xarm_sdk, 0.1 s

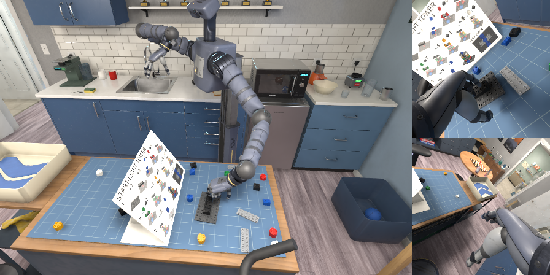R 373 11 447, 0 0 -100, 100 0 0, 96, tips 15 -12 123, 21 106 124, 4 106 125, -13 107 122, -28 104 102. L 298 629 62, 0 0 -100, -80 60 1, 45, tips 15 -6 124, 15 -88 125, 6 -44 74, -10 -40 66, -22 -39 60. Base. Camera 599 1169 819, -33 -75 -57, -91 41 -1
right.set_servo_cartesian([372.6, 10.6, 447.3, 180.0, -0.1, 90.0])
right.set_gripper_position(850)
right.move_thumb(14.9, -12.0, 123.1)
right.move_index(21.1, 105.7, 124.2)
right.move_middle(3.9, 106.3, 125.3)
right.move_ring(-12.5, 106.7, 121.6)
right.move_little(-28.2, 104.4, 102.2)
left.set_servo_cartesian([297.9, 629.5, 62.1, 179.7, 0.1, -126.7])
left.set_gripper_position(400)
left.move_thumb(15.2, -5.6, 124.2)
left.move_index(15.0, -88.0, 125.4)
left.move_middle(6.3, -43.6, 74.0)
left.move_ring(-10.2, -39.9, 66.1)
left.move_little(-21.7, -39.3, 59.9)
base.move(0.0, 0.0, 0.0)

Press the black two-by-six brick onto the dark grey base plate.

right.set_servo_cartesian([373.5, 10.6, 446.9, 179.9, 0.0, 90.0])
left.set_servo_cartesian([298.4, 628.8, 52.9, 179.7, 0.1, -126.7])
left.move_thumb(15.1, -5.1, 124.2)
left.move_index(15.0, -88.5, 125.3)
left.move_middle(6.3, -43.6, 74.1)
left.move_little(-21.5, -39.3, 60.0)
base.move(-0.2, 0.0, 0.0)
